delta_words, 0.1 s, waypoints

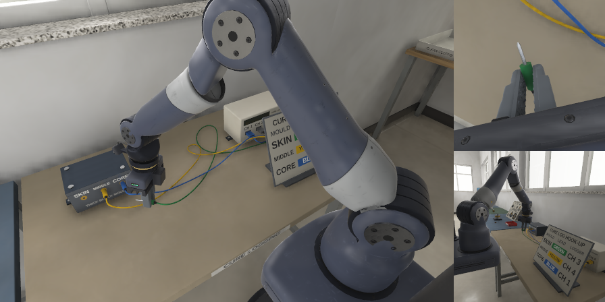R -213 562 438, -10 99 -11, 18 12 98, 12. Base. Camera 645, 0 66 75, 100 1 0

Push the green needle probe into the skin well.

R left 61 down 2 tipnear 1 cw 24 tipleft 1 close 12 B500500500
